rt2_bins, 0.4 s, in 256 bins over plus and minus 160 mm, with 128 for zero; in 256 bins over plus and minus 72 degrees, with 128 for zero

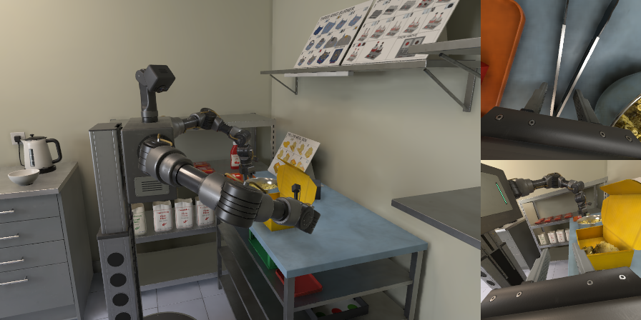R 475 -243 1023, -19 98 -10, 98 19 1, 44. L 563 429 867, 10 -3 -99, 27 -96 5, 50. Base. Camera 99 -1309 1479, 23 94 -25, 97 -24 -1

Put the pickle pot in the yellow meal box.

0 128 128 128 128 128 128 154 129 128 136 128 128 128 138 128 128 128
